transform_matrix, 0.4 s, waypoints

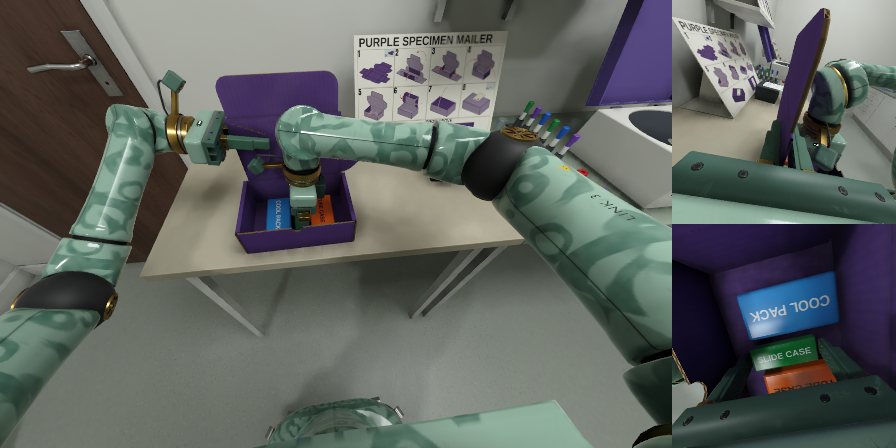R 545 29 19, 0 11 -99, 100 3 0, 91. L 619 84 175, 1 -99 -17, -100 -1 0, 11. Base. Head -7 52. Camera 207 -9 421, 61 -7 -79, -12 -99 0
right matrix: -0.027 1.000 -0.005 0.545 0.994 0.027 0.108 0.029 0.108 -0.002 -0.994 0.019; gripper: 0.091
left matrix: 0.001 -1.000 0.007 0.619 -0.166 -0.007 -0.986 0.084 0.986 0.000 -0.166 0.175; gripper: 0.011
base: 0.000 0.000 0.000
head: -0.120 0.908

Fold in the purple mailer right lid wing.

right matrix: -0.012 1.000 -0.003 0.543 0.994 0.012 0.111 0.003 0.111 -0.002 -0.994 0.078
left matrix: 0.003 -1.000 0.002 0.618 -0.168 -0.002 -0.986 0.084 0.986 0.003 -0.168 0.175; gripper: 0.009
